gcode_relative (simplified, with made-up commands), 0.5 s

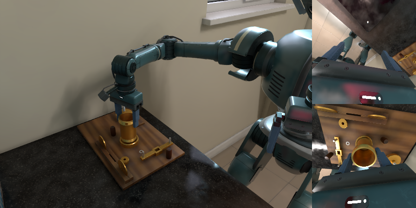R 450 -397 118, 2 0 -100, 33 -94 1, 65. L 307 98 248, 1 0 -100, 48 -88 0, 110. Base. Camera 758 184 586, -51 -68 -52, -80 60 -1

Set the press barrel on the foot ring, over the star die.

T1 G91 G1 X0.8 Y0.7 Z-14.8 A0.1 B0.0 C-7.5 S54.8
